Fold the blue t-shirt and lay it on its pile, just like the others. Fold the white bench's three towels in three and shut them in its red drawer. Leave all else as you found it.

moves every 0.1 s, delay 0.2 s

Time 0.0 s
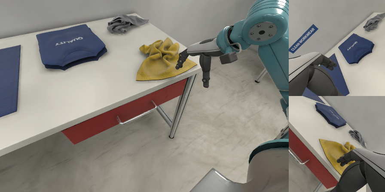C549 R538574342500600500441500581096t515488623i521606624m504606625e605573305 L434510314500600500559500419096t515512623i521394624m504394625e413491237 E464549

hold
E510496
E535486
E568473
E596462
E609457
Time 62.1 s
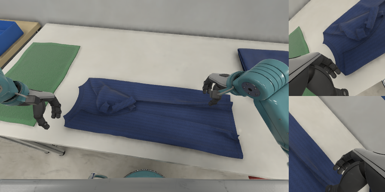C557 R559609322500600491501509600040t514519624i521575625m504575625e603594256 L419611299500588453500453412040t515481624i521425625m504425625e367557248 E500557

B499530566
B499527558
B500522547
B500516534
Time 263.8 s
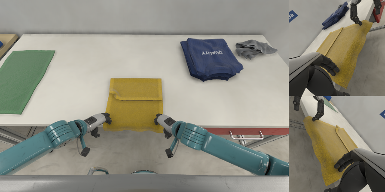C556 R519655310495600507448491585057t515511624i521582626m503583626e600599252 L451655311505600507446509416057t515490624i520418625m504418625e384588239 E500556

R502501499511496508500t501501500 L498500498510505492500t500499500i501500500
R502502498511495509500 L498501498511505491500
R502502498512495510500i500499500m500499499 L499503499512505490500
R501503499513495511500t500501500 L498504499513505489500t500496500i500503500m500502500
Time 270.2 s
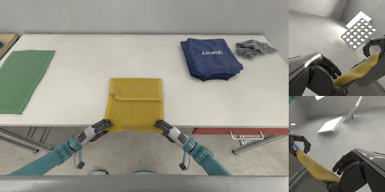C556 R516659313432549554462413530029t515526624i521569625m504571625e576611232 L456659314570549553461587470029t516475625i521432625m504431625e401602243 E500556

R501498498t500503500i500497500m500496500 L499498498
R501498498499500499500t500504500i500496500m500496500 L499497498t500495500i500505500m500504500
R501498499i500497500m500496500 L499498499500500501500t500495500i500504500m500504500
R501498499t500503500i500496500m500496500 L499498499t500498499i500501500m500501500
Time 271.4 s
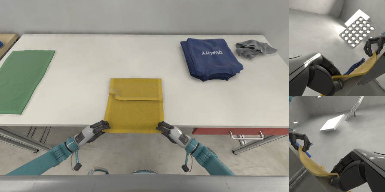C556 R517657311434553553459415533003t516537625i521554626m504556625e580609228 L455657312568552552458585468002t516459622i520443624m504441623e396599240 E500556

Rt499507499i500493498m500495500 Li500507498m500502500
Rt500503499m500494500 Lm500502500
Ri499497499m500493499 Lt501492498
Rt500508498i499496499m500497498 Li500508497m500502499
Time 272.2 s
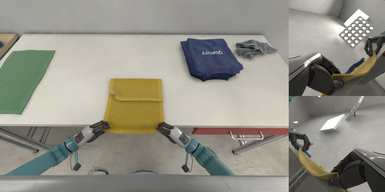C556 R517656311434553553459415533001t516537626i522552626m504554627e580609228 L454657312567553552458585468000t516459622i521443625m504444624e395599239 E500556

R500497501499500499500 L500497501499500501500
R500493501498500498500e504498495 L500493502498500502500
R500489502497500496500 L500489502497500503500t500490496
R500486503497500495500 L500486502496500504500
R500483504496500495500 L501483504496500505500
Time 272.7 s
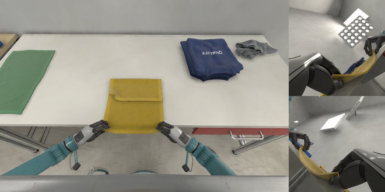C556 R517655311434554552458416534001t515537626i521552626m504554626e581609227 L454655312567554551457584467000t516459623i521444625m504444624e394597239 E500556

R500480506495500494500 L501480507495500507500
R499478508494500492500 L500477508494500508500
R498476511493500491500 L500476510493500509500m500502500
R498475513492499490500 L501476512492500510500
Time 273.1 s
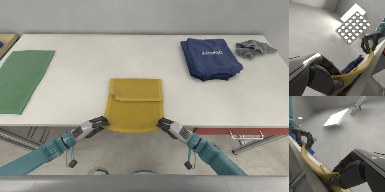C556 R517649313439563548451422539001t515537626i521552626m504554626e589606226 L455649314562563547450578462000t516459623i521444625m504444624e387591238 E500556

R497474514492499490500 L502475514492500511500
R498476515492500490500 L502477515492501511500m500502499
R500479515492501490500 L502479515492501510500i499509497
R501483515492501490500 L501482515493500509500
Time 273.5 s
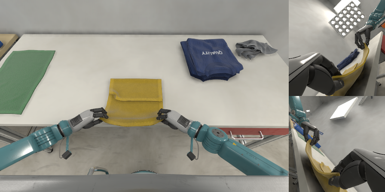C556 R516638318449576540440435546001t515537626i521552626m504553626e606596242 L455639319552576540440565454000t516459623i521444625m504445624e378581242 E500556

R501487514492500491500 L501485514493500509500
R500488514493499492500 L501487514494500508500t501489496i500509497
R500488514494499492500 L500487514494500508500
R499489514494499492500i499487495 L501489514494500507500
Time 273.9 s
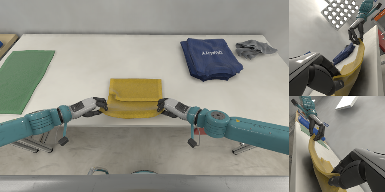C556 R517631324460586532433449554001t515537626i521552626m504553626e614578267 L455632324540586530431550448000t516459623i520444625m504445624e373569255 E500556

R499491513495500493500 L501491514495500506500
R499493512496500494500 L501493512496500506500
R499495510496500495500t502522492 L500495510497500506500
R500496509497500496500 L500496508497501504500
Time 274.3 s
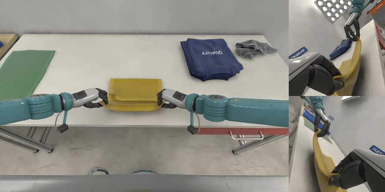C556 R517627329470592524428462558000t515537626i520552626m504553626e613566281 L455627330531592523427539444000t516460623i521445625m504445624e373556268 E500556

R500497506498500498500 L500498506498500503500
R500498503499500499500 L500498503
hold
hold
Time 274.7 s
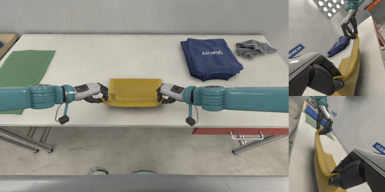C556 R517626333475595520426468559000t515537626i520551626m504553626e610560287 L455626333525595519425532442000t516460623i521445625m504445624e376549275 E500556

hold
hold
B504500500
R500500500 B516499500
L500501501 B532499500
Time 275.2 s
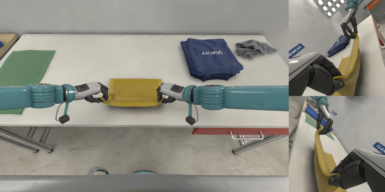C556 R517626333476595520426469559000t515537626i520551626m504553626e610559287 L455626334525595519425531442000t516460623i521445625m504445624e376549276 E500556

B544500500
B548500500
B542499500
B529499500
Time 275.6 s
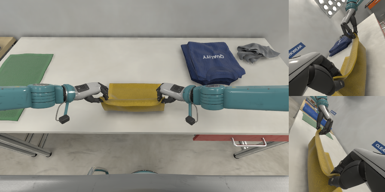C556 R517626333476595520426469559000t515537626i520551626m504553626e610559289 L455626333525595519425531442000t516460623i521445625m504445624e375549278 E500556

B512500500
L500499497500500500500
L499499497
hold
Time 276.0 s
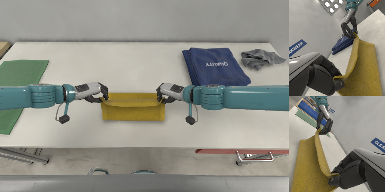C556 R517626332476595519426469559000t515537626i520551626m504553626e610559286 L455626333525595519425531442000t516460623i521445625m504445624e375549275 E500556

hold
hold
hold
hold
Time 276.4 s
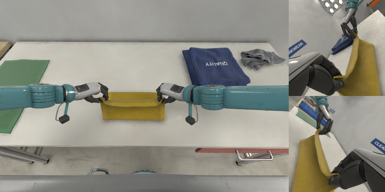C556 R517626333476595519426469559000t515537626i520551626m504553626e610559287 L455626333525595519425531442000t516460623i521445625m504445624e376549275 E500556

hold
hold
hold
hold
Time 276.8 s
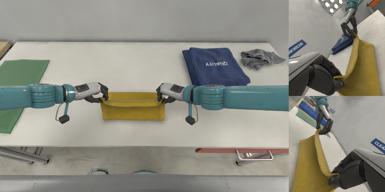C556 R517626333476595520426469559000t515537626i520551626m504553626e610559287 L455626333525595519425531442000t516460623i521445625m504445624e376549276 E500556

hold
hold
Le499504497
hold
